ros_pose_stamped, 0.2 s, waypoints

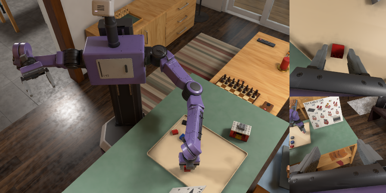R 410 -296 1198, 73 48 -48, 58 -81 7, 94. L 612 371 812, -11 0 -99, 1 100 0, 51. Camera 1225 213 2033, -67 -4 -74, 0 100 -5
right_pose: {position: {x: 0.4100, y: -0.2959, z: 1.1983}, orientation: {x: -0.815, y: -0.279, z: -0.493, w: 0.123}}
right_gripper: {position: 0.0940}
left_pose: {position: {x: 0.6117, y: 0.3706, z: 0.8122}, orientation: {x: -0.007, y: -0.998, z: -0.001, w: 0.054}}
left_gripper: {position: 0.0512}

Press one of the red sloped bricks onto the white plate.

right_pose: {position: {x: 0.4099, y: -0.2960, z: 1.1983}, orientation: {x: -0.815, y: -0.279, z: -0.493, w: 0.123}}
left_pose: {position: {x: 0.6110, y: 0.3703, z: 0.8052}, orientation: {x: -0.008, y: -0.999, z: -0.001, w: 0.054}}
